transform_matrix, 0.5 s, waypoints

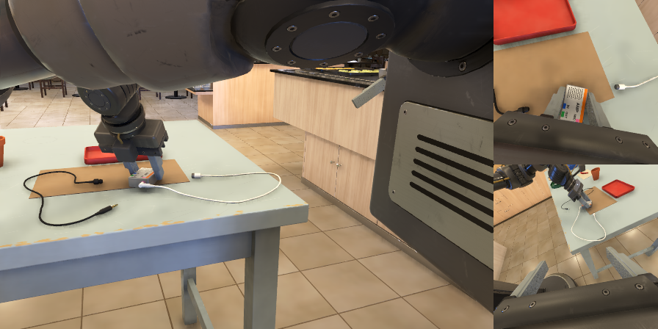R 499 -34 967, -5 83 -56, 99 -2 -12, 110. L 595 377 821, 50 -19 -85, -36 -93 0, 40. Camera -131 336 1059, 93 -20 -30, -20 -98 2
right matrix: 0.110 0.993 -0.047 0.499 0.557 -0.023 0.830 -0.034 0.823 -0.118 -0.556 0.967; gripper: 0.110
left matrix: 0.790 -0.359 0.496 0.595 -0.304 -0.933 -0.192 0.377 0.532 0.001 -0.847 0.821; gripper: 0.040

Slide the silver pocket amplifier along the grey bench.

right matrix: 0.110 0.993 -0.047 0.499 0.557 -0.022 0.830 -0.034 0.823 -0.118 -0.556 0.967
left matrix: 0.765 -0.447 0.464 0.591 -0.385 -0.895 -0.228 0.373 0.517 -0.004 -0.856 0.826; gripper: 0.029
